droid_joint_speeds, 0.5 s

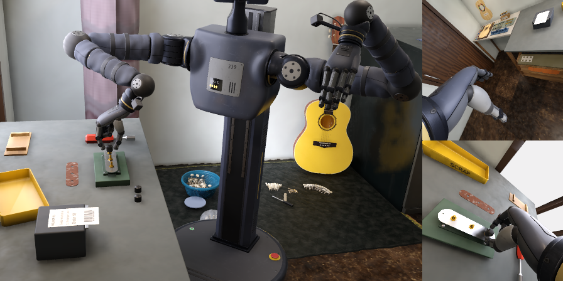R joints 97 49 -108 132 60 -105 137, 431 -239 64, 0 0 -100, 57 -82 0, 13, tips 15 28 124, 15 67 126, 7 44 65, -10 41 58, -22 41 52. L joints 18 92 30 117 97 -99 29, 374 410 346, 0 0 -100, -100 0 0, 96, tips 15 12 123, 21 -106 124, 4 -106 125, -13 -107 122, -28 -104 102. Torso joints 586. Camera 1607 669 740, -83 -39 -40, -45 89 6

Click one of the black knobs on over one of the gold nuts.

[0.11, 0.00, -0.02, 0.01, 0.09, 0.00, -0.01, 0.87, 0.000, 0.000, 0.000, 0.000, 0.000, 0.000, 0.000, -0.001, 0.007, 0.000, 0.000, 0.003, -0.001, 0.000, 0.004, 0.00, -0.02, 0.00, 0.01, -0.02, -0.01, 0.00, 0.00, 0.000, 0.000, 0.000, 0.000, 0.000, 0.000, 0.000, 0.000, 0.000, 0.000, 0.000, 0.000, 0.000, 0.000, 0.000, 0.005]
